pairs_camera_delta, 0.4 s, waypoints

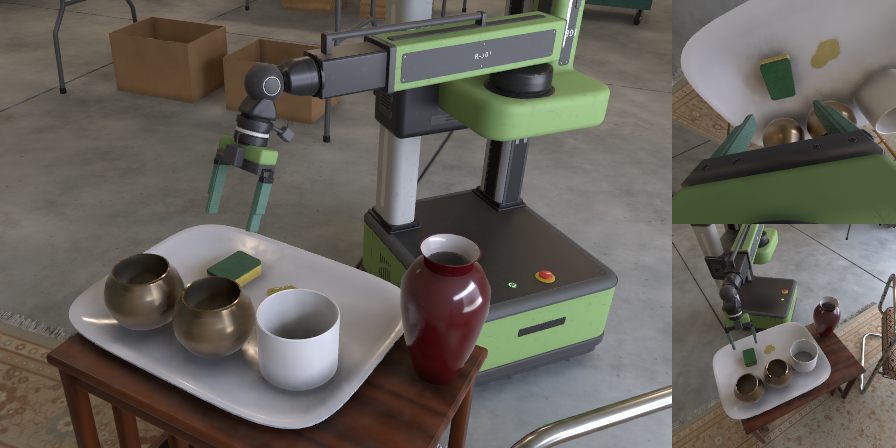R -198 -15 1315, -26 94 20, 78 33 -53, 98. Camera 1253, 2 -86 -51

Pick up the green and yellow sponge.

position x=-1 y=+53 z=+31 rotation rx=-0.9 ry=-0.4 rz=+0.5
